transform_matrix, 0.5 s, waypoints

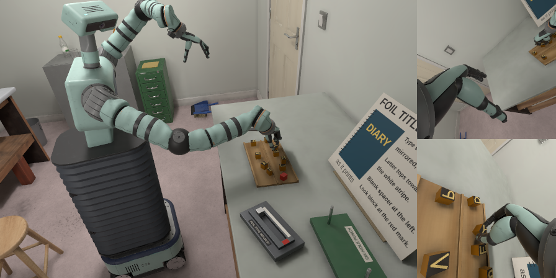R 674 -373 880, 12 -17 -98, 81 59 0, 9, tips 13 25 105, 13 56 105, 6 36 62. L 465 -53 1191, 0 0 -100, -100 0 0, 81, tips 13 10 103, 18 -89 104, 3 -90 105. Base. Camera 219 -1188 1554, 18 81 -56, 95 -28 -10
right matrix: -0.573 0.811 0.122 0.674 0.793 0.586 -0.167 -0.373 -0.207 0.001 -0.978 0.880; gripper: 0.009; thumb: 0.013 0.025 0.105; index: 0.013 0.056 0.105; middle: 0.006 0.036 0.062
left matrix: 0.000 -1.000 -0.002 0.465 -1.000 0.000 0.002 -0.053 -0.002 0.002 -1.000 1.191; gripper: 0.081; thumb: 0.013 0.010 0.103; index: 0.018 -0.089 0.104; middle: 0.003 -0.090 0.105
base: 0.000 0.000 0.000

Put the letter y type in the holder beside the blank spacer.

right matrix: -0.573 0.810 0.122 0.673 0.793 0.586 -0.167 -0.375 -0.207 0.001 -0.978 0.899; gripper: 0.000; thumb: 0.014 0.035 0.101; index: 0.015 0.047 0.102; middle: 0.006 0.036 0.058
